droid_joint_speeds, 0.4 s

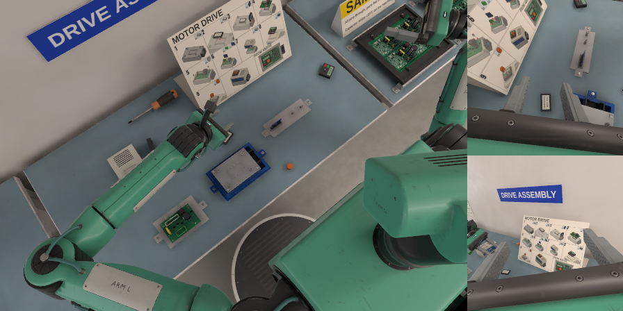R joints -4 32 60 129 -78 79 -30, 408 -473 416, 84 54 -7, 54 -84 5, 110. L joints 78 38 -98 114 -115 31 0, 534 -20 177, 24 -73 -65, -97 -17 -16, 47. Torso joints 733. Base. Camera 174 228 1064, 27 -22 -94, -62 -79 1

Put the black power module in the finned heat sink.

[0.00, -0.01, 0.00, 0.00, 0.00, 0.00, -0.01, 0.00, -0.26, -0.31, -0.09, -0.39, -0.15, 0.14, 0.37, 0.57, 0.003, 0.000, 0.000, 0.000]
